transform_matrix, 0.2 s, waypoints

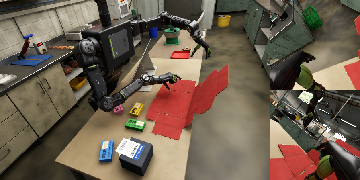R 389 164 851, 44 46 -77, 54 55 63, 62, tips 15 -6 124, 15 99 125, 6 43 74, -10 40 66, -21 39 60. L 463 444 944, -19 -9 -98, -89 -41 21, 94, tips 15 8 124, 21 -98 126, 4 -103 126, -13 -103 122, -28 -102 103. Base. Camera 782 -686 1455, -55 62 -56, 80 59 -14
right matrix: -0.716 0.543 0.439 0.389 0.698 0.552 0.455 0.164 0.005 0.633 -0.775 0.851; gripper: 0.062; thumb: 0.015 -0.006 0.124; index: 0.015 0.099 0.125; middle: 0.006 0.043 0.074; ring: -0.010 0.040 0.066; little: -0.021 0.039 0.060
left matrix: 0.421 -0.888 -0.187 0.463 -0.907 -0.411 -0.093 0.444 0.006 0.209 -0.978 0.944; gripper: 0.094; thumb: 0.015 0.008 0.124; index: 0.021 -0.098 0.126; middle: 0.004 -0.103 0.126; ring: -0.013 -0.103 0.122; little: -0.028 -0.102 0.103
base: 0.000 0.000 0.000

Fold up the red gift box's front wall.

right matrix: -0.665 0.608 0.434 0.383 0.747 0.528 0.404 0.141 0.017 0.593 -0.805 0.850; gripper: 0.043; thumb: 0.015 0.007 0.120; index: 0.015 0.084 0.116; little: -0.021 0.039 0.061
left matrix: 0.265 -0.948 -0.176 0.463 -0.964 -0.256 -0.073 0.406 0.024 0.189 -0.982 0.934; gripper: 0.078; thumb: 0.015 0.000 0.125; index: 0.021 -0.091 0.125; middle: 0.004 -0.092 0.126; ring: -0.013 -0.092 0.122; little: -0.027 -0.095 0.107
